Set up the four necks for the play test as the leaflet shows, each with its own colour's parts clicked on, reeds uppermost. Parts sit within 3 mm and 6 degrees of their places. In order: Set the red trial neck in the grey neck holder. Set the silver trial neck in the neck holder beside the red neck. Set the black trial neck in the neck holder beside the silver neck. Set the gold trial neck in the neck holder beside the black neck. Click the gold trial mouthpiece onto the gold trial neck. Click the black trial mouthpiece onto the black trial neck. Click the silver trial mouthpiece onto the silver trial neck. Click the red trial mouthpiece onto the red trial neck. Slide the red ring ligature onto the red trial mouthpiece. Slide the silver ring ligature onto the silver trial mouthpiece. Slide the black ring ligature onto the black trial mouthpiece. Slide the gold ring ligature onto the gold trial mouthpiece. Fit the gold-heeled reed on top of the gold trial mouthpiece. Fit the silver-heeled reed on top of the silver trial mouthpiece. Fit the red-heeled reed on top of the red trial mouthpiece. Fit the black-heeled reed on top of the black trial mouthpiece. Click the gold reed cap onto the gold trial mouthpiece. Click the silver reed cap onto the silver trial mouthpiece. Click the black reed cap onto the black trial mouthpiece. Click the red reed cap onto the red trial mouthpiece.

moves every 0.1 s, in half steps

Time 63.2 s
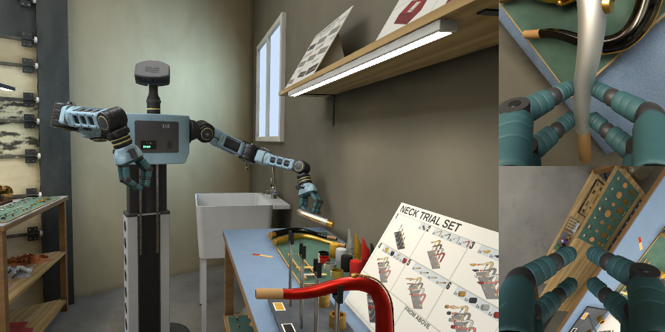C504 R413535549532593520568463563009t519487631i519512631m481513631r481487631e336480587 L573580678520589459426541554012t518515629i519487630m481487629r481514629e498516740

R582492518465422524500 L430398490
R582492518465420524500 L451426495
R581492518465422524500
R574492518470430522500 L489486501
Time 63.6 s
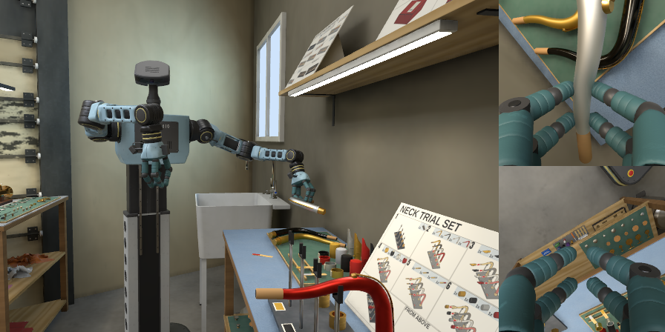C504 R428533552508599509529489595009t519487631i519512631m481513631r481487631e359477591 L564567676519589459427541554012t518515629i519487630m481487629r481514629e494513748

R562494516473442519500 L496494501497500501500
R538496512482462511500
hold
hold
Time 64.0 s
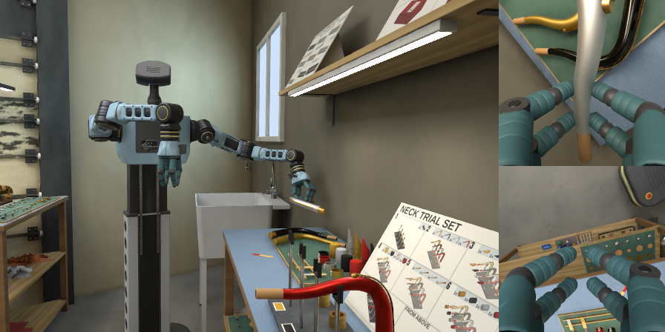C504 R435533553500600500508500600009t519487631i519512631m481513631r481487631e371477596 L564567676519589458426541554012t518515629i519487630m481487629r481514629e494513748

hold
R496500501500500500500 L497498501
hold
hold
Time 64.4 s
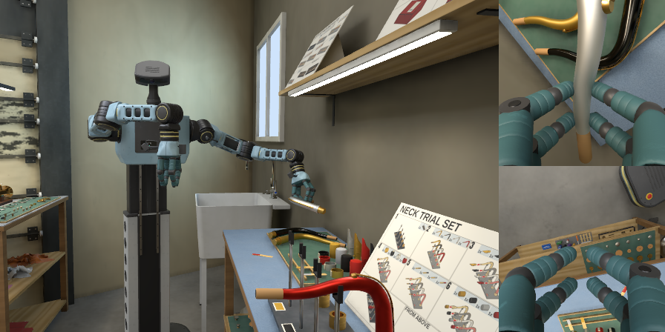C504 R435533553500600500508500600009t519487631i519512631m481513631r481487631e371477596 L564566676519589458426541554012t518515629i519487630m481487629r481514629e494513748

hold
hold
hold
R493498502 L493496502
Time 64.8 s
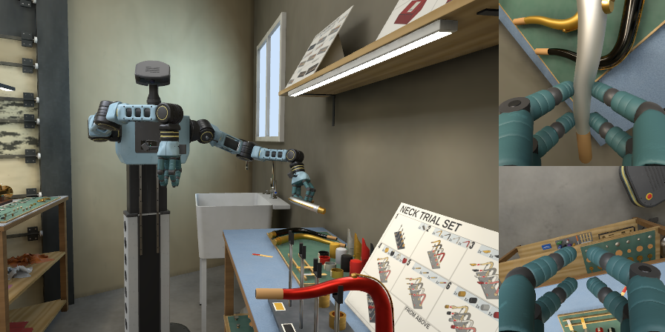C504 R435533553500600500508500600009t519487631i519512631m481513631r481487631e371477596 L564566676519589458426541554012t518515629i519487630m481487629r481514629e494513748

R493498502
R493500502
hold
L496496501
hold
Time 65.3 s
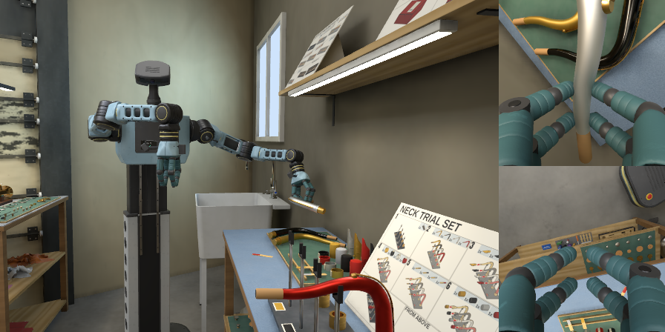C504 R435533553500600500508500600009t519487631i519512631m481513631r481487631e370477596 L563566676519589458426541554012t518515629i519487630m481487629r481514629e494514749

hold
R495498503 B501499500
B504496502
B508492504
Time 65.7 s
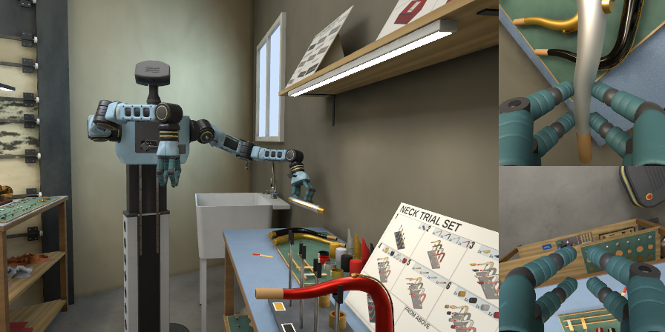C504 R435533553500600500508500600009t519487631i519512631m481513631r481487631e370477595 L563566676519589458426541554012t518515629i519487630m481487629r481514629e493514748

B513488506
B517483508
B521479510
B525475512
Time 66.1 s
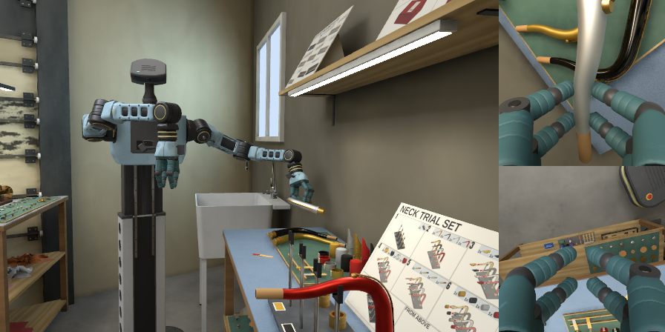C504 R435533543500600500505500600009t519487631i519512631m481513631r481487631e370477586 L560566670520589459425541552012t518515629i519487630m481487629r481514629e489513741

B529472514
B533468516
B537465517
B540461518
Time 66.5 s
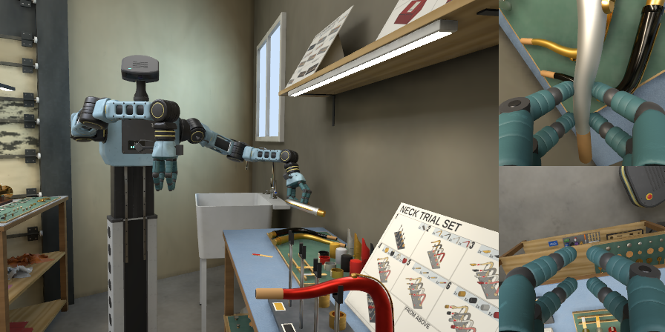C504 R437533529500600500501500600009t519487631i519512631m481513631r481487631e370477567 L557566661522589459423541549012t518515629i519487630m481487629r481514629e482513728

B543459520
B545456522
B547454523
B549452523
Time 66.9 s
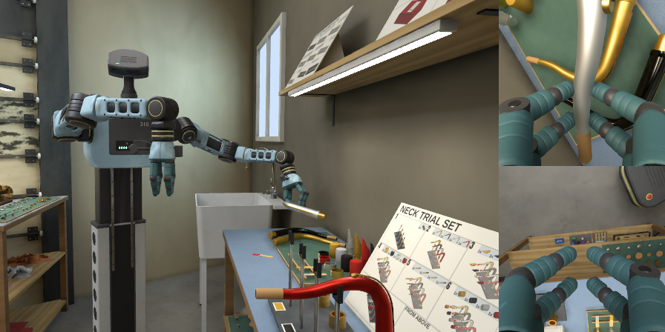C504 R441533504500600500494500600009t519487631i519512631m481513631r481487631e371477541 L551566644525589461420541543012t518515629i519487630m481487629r481514629e473513709

B552451524
B553450525
B554449525
B555448525
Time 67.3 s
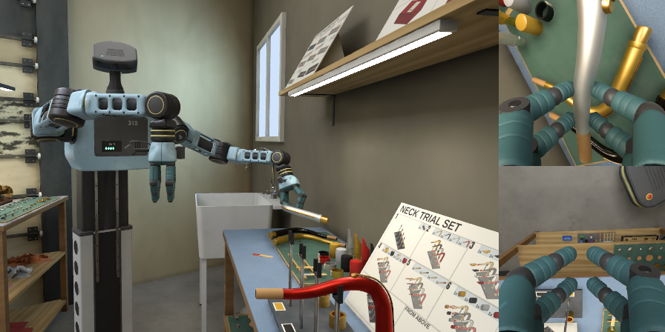C504 R446533482500600500487500599009t519487631i519512631m481513631r481487631e375477511 L547566629527589463417541538012t518515629i519487630m481487629r481514629e464513685

B555447526
B554448526
B554449525
B553449525
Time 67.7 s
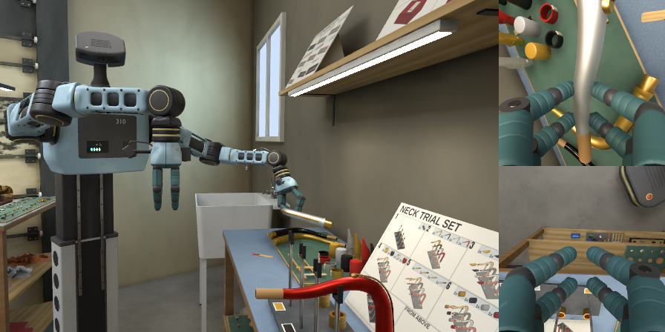C504 R454533456500600500480500598009t519487631i519512631m481513631r481487631e381477480 L544566611530589465414541531012t518515629i519487630m481487629r481514629e457514661

B552450525
B550452524
B548454522
B546456521
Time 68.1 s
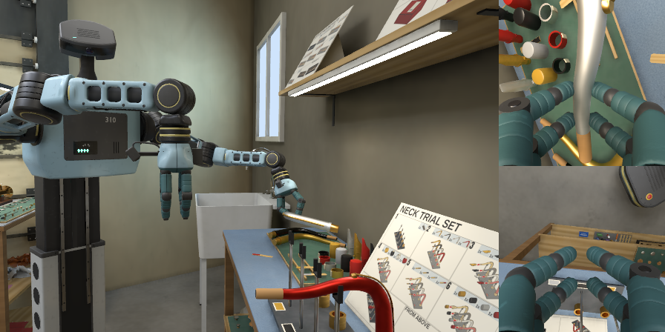C504 R463533433500600500473500596009t519487631i519512631m481513631r481487631e388477452 L542566593532589467412541525012t518515629i519487630m481487629r481514629e451514637

B544458520
B541461519
B537464518
B533467516
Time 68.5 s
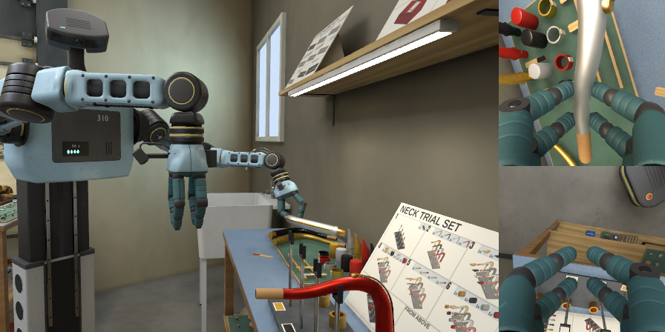C504 R472533415500600500468500595009t519487631i519512631m481513631r481487631e396477429 L541566579534589469411541520012t518515629i519487630m481487629r481514629e448514618

B530470514
B526474513
B522479511
B518483509
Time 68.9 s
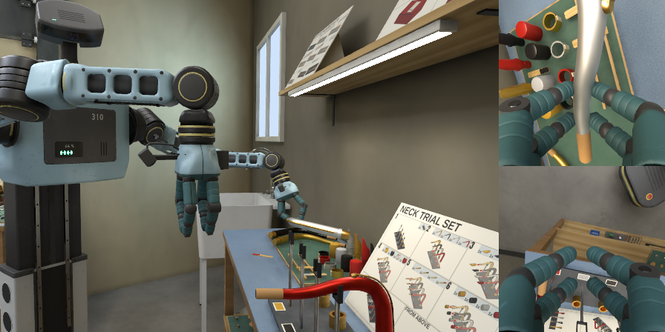C504 R479533402500600500464500593009t519487631i519512631m481513631r481487631e402477414 L541566569535589471410541516012t518515629i519487630m481487629r481514629e447514605

B514486506
B510490504
B505495502
hold
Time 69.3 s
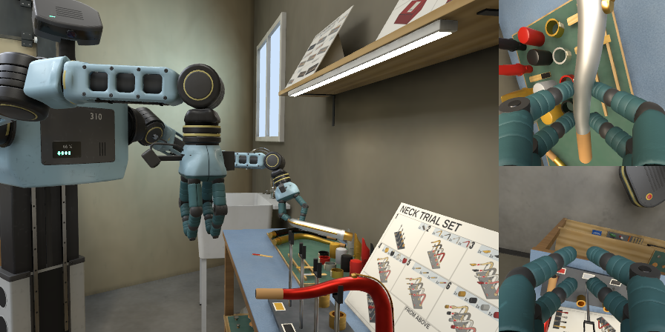C504 R481533398500600500463500593009t519487631i519512631m481513631r481487631e404477408 L541566566535589471410541515012t518515629i519487630m481487629r481514629e446514600

hold
hold
hold
hold
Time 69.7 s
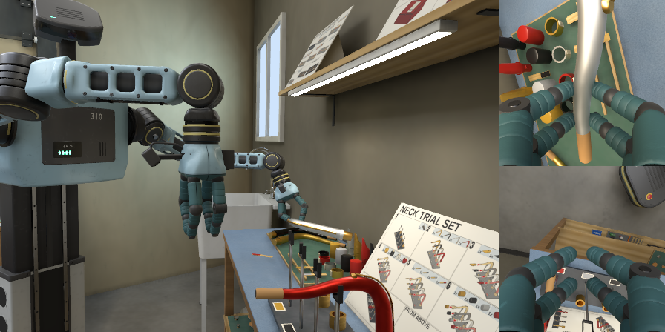C504 R481533399500600500463500593009t519487631i519512631m481513631r481487631e404477409 L541566567536589471410541515012t518515629i519487630m481487629r481514629e446514600

L468484450489488507500
L440472405479474514500
L424458377465458522500
L424450370458450526500e486518498
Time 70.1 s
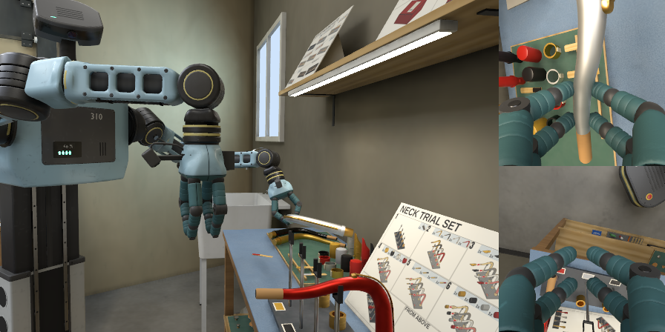C504 R481533399500600500463500593009t519487631i519512631m481513631r481487631e404477408 L534563554534588467407536500012t518515629i519487630m481487629r481514629e444516601

L433446369452444531500
L440446367449444534500
L447448365447444540500
L452450363449446542500t501480490i499532480m499531481r499468480
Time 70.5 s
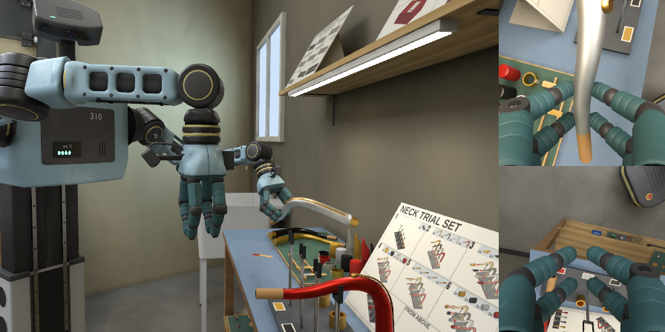C504 R481533399500600500463500593009t519487631i519512631m481513631r481487631e404477409 L524554532530583454409512461012t518515629i519487630m481487629r481514629e444519599

L457452360450450545500e542496480
L461452359452452545500
L466454357453456548500
L471456356454460550500
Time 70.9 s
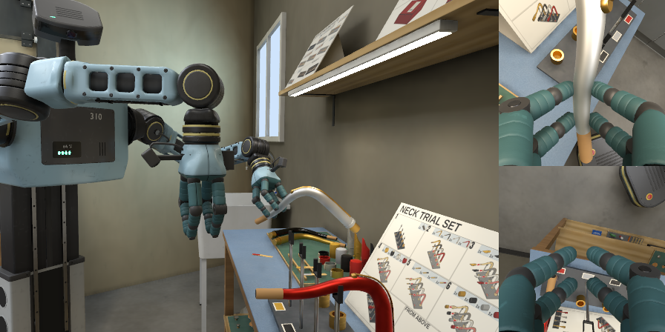C504 R481533399500600500463500593009t519487631i519512631m481513631r481487631e404477408 L517546504524575438429470437012t519515629i519487630m481487629r481514629e452517595

L478458354456464551500e566514437
L484460354460466552500e561542415
L491462352464468552500
L494464349466472552500
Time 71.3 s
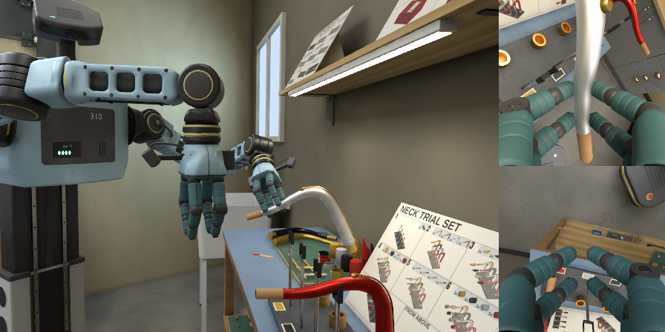C504 R481533399500600500463500593009t519487631i519512631m481513631r481487631e404477408 L515540482516567428454440434012t519515629i519487630m481487629r481514629e463522583

L499466346471476550500
L505468346476478549500
L514470347480478548500
L521474349483478545500
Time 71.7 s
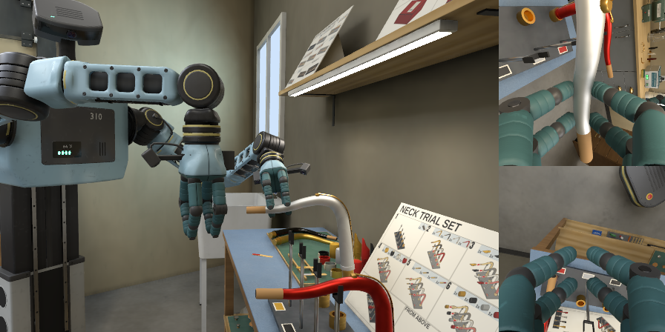C504 R481533399500600500463500593009t519487631i519512631m481513631r481487631e404477408 L517535453507559419488420441012t519515629i519486630m481487629r481514629e471529559

L531478350488480542500
L538486357492480539500
L539502374496482532500
L532522399496486524500
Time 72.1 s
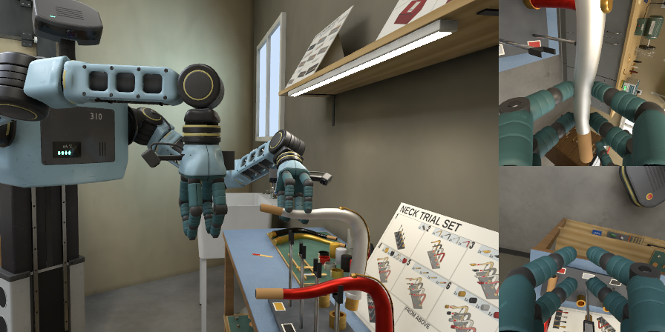C504 R481533399500600500463500593009t519487631i519512631m481513631r481487631e404477408 L524533429502556417514418445012t519515629i519487630m481487629r481514629e475525533

L521542435498490514500
L509554467
L501542490499496502500
L498522499
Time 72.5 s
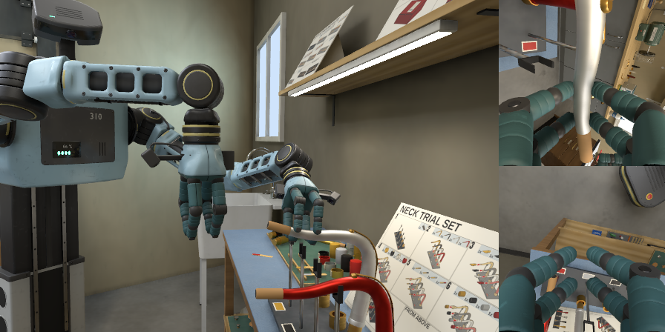C504 R481533399500600500463500593009t519487631i519512631m481513631r481487631e404477408 L526541423501555417519418446012t519515629i519487630m481487629r481514629e473524524

hold
hold
hold
L496498501501500498500
hold
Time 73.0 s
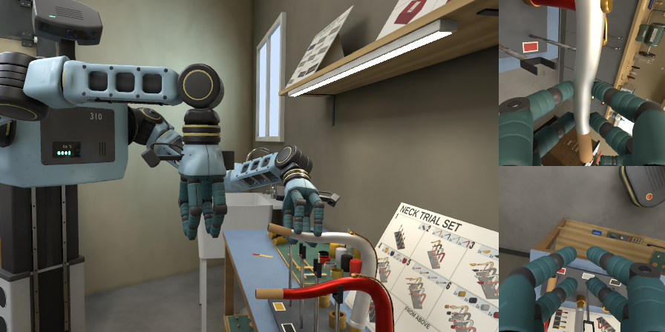C504 R481533399500600500463500593009t519487631i519512631m481513631r481487631e404477408 L526542423502556417520418446012t519515629i519487630m481487629r481514629e473524524

L497502503
L496512505503500497500
L498516506
L500516506
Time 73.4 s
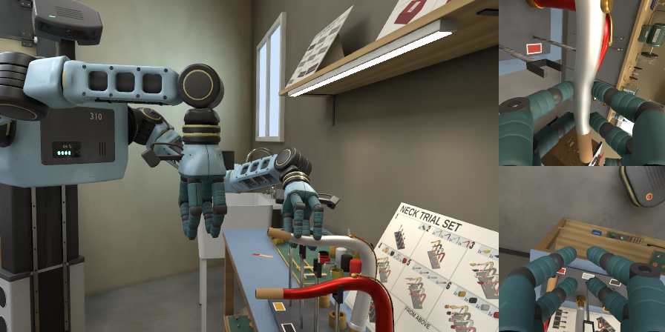C504 R481533399500600500463500593009t519487631i519512631m481513631r481487631e404477408 L526544423502557418519419445012t519515629i519487630m481487629r481514629e473524524

L503512505501500496500
L501512503
L494514500501500492500
L482518498502500488500
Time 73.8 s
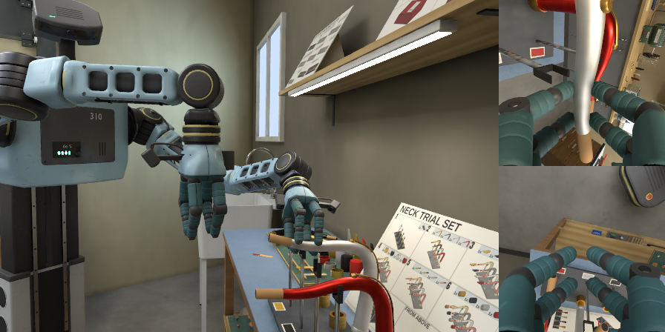C504 R481533399500600500463500593009t519487631i519512631m481513631r481487631e404477408 L526547423504557418516418444012t519515629i519487630m481487629r481514630e472525524

L473522500503500484500
L468526500503500484500
L469528498501500484500
L472530497501500484500
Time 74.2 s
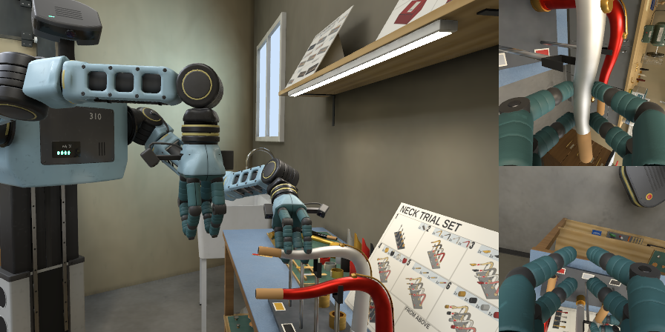C504 R481533399500600500463500593009t519487631i519512631m481513631r481487631e404477408 L522551423509557418509418443012t519515629i519487630m481487629r481514629e470530528

L473532498501500484500
L473536500503500484500
L475530500502500486500e492514512
Lt500481491i500533479
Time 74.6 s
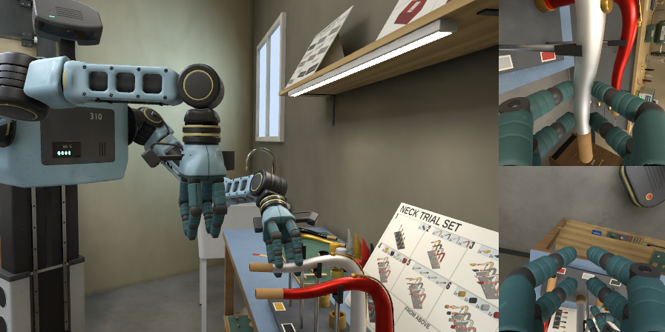C504 R481533399500600500463500593009t519487631i519512631m481513631r481487631e404477408 L518557422514557419501418442012t519515629i519487630m481487629r481514629e467534530

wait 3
L496500499t500485494i500526486m500524487r500474486
Lt500495498i500509496m500509496r500491496
Lt500501500i500499500m500499500r500501500
Lt500503500i500497500m500497500r500503500
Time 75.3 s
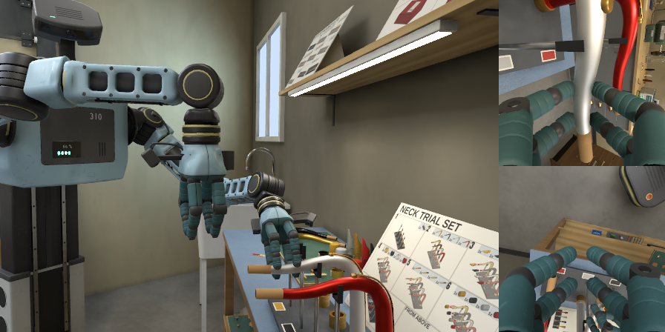C504 R481533399500600500463500593009t519487631i519512631m481513631r481487631e404477408 L518557422515557419501418442013t518515629i519486630m481487629r481515630e467534531

Lt500504500i500496500m500496500r500504500
L497500501
Lt500501500
Lt500501501i500496501m500496501r500503501
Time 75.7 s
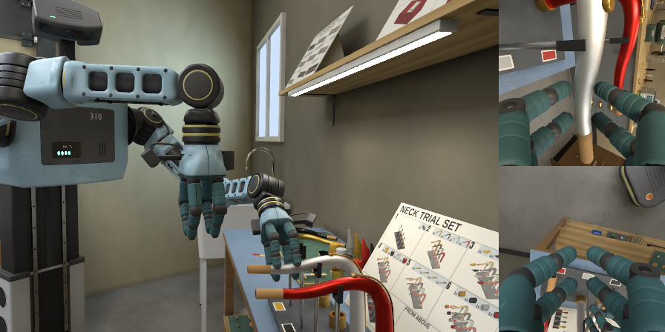C504 R481533399500600500463500593009t519487631i519512631m481513631r481487631e404477408 L517558422515557419501418442021t518520629i519482630m481483629r481519630e467534531

L496496505t500502501i500496501m500495501r500503501
L493484521t500503501i500496501r500503501
L491470541t500502501i500499501m500499501r500501501
L484460568503502499500t500497500i500507499m500506499r500494499
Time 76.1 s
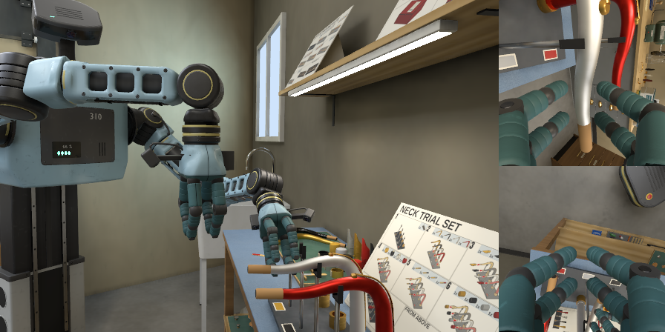C504 R481533399500600500463500593009t519487631i519512631m481513631r481487631e404477408 L517555426515557419501418442027t518522631i519479631m481479631r481521631e468534534

L479462592506506500500t500501500i500501500m500500501r500499500
L472474613513510498500t500492498i500512496m500511497r500488496
L465488627520514498500t500501501i500497501m500497501r500503501
L462500637526516498500t500501501
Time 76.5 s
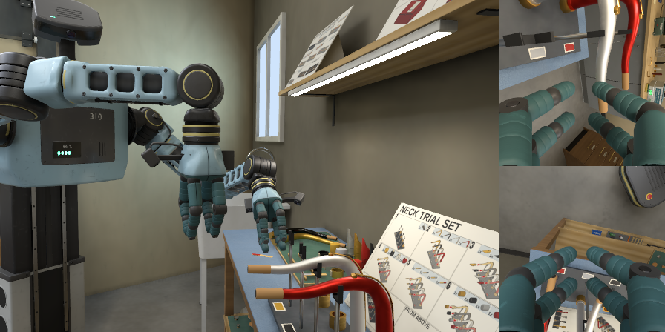C504 R481533399500600500463500593009t519487631i519512631m481513631r481487631e404477408 L513551443513562423497422437016t518518630i519486629m481485630r481515629e468535550

L459506640528518498500e497466613
L464512644530520497500
L472516644530520497500
L483522646530520497500i500499500
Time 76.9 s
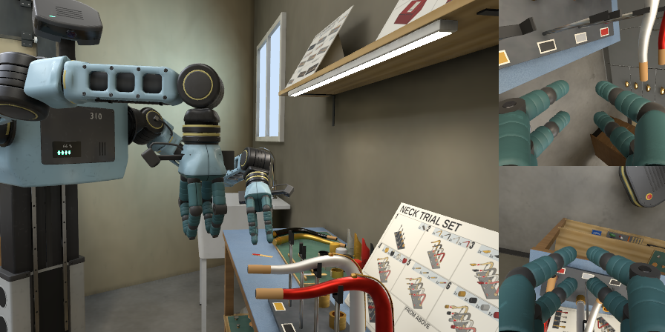C504 R481533399500600500463500593009t519487631i519512631m481513631r481487631e404477408 L507553471506575434488435425025t518521631i519479631m481479631r481521631e466528570

L491524646530520499500
L495526646530520499500
L500528645530520497500
L506530645530518497500
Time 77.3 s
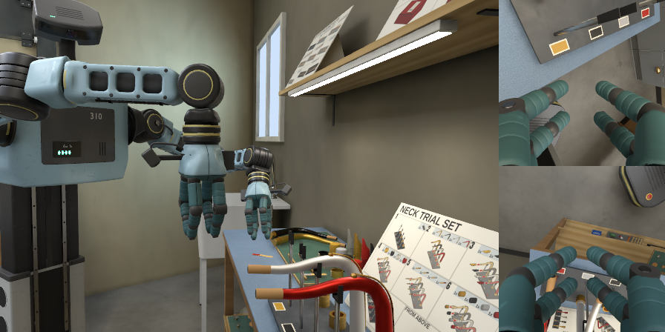C504 R481533399500600500463500593009t519487631i519512631m481513631r481487631e404477408 L507559496501585448478449417026t518521631i519479631m481479631r481521631e463516587

L512532645530518497500
L519534643530518497500e488414544
L524536640528518497500e481452532
L527536639528518497500e474494523
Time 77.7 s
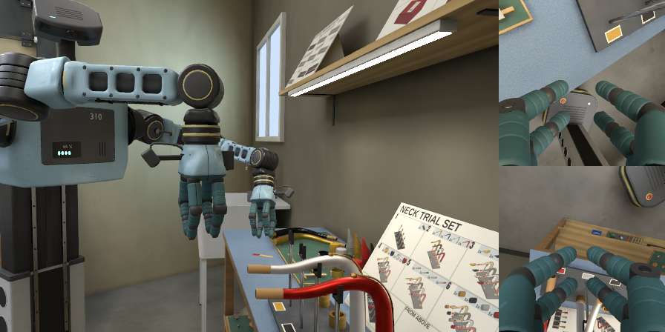C504 R481533399500600500463500593009t519487631i519512631m481513631r481487631e404477409 L511565520498593462468464412026t518521631i519479631m481479631r481521631e460502596

L528538641528516497500e471516518
L532540641528516497500e482510511
L539542639528516497500e496492505
L548544633526516498500e511478497
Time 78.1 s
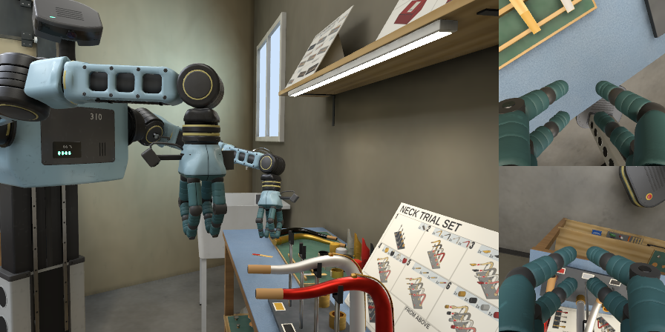C504 R481533399500600500463500593009t519487631i519512631m481513631r481487631e404477408 L517572544496597477459478411026t518521631i519479631m481479631r481521631e455505598

L553548630526514498500e525470489
L557548630527514496500
L557546630527514494500
L552540618523512495500
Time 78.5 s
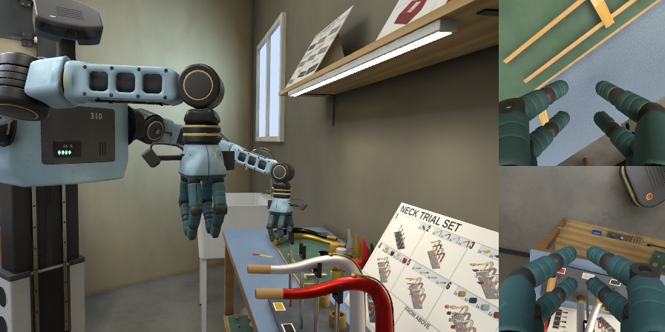C504 R481533399500600500463500593009t519487631i519512631m481513631r481487631e404477408 L527581567497600492451491413026t518521631i519479631m481479631r481521631e459502596

L542532598520510496500
L525522560513508498500
L509510530
hold
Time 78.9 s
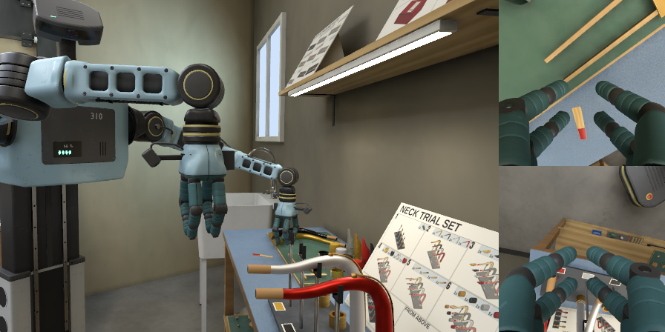C504 R481533399500600500463500593009t519487631i519512631m481513631r481487631e404477408 L532585577497600498448497415026t518521631i519479631m481479631r481521631e461508593

hold
hold
hold
hold
R497498503 L497498501
